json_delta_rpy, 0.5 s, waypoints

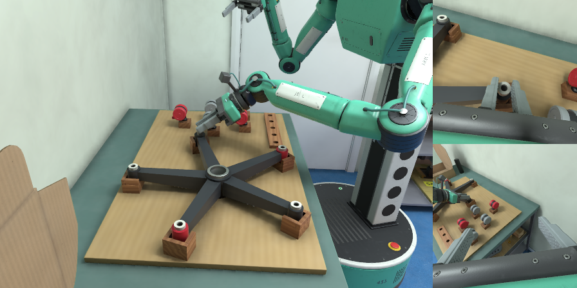R 486 -301 343, 75 49 -45, 57 -82 6, 110. L 718 153 100, 81 -12 -57, -15 -99 -1, 22. Base. Camera 883 1048 537, -20 -85 -48, -97 23 1

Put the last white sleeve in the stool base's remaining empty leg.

{"right": {"position": {"x": 0.7, "y": 0.1, "z": -0.3}}, "left": {"position": {"x": -0.5, "y": 0.4, "z": -16.5}, "rotation": {"roll": -0.2, "pitch": 0.7, "yaw": 0.0}, "grip": 0.00}, "base": {"forward": 0.1, "left": -0.1, "turn_left": 0.0}}
